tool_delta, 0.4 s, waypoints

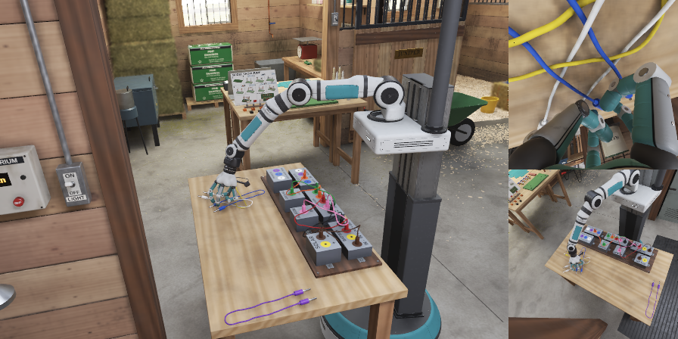R -206 893 1575, -33 91 -25, -73 -41 -55, 49, tips 0 28 100, 26 -8 108, 20 28 147, -20 28 147, -25 -9 108. Base. Camera 891, -2 42 91, 100 5 0

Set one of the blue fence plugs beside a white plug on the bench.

R500500499500500500494t500500500i500500500m497496501r503496501l500500500
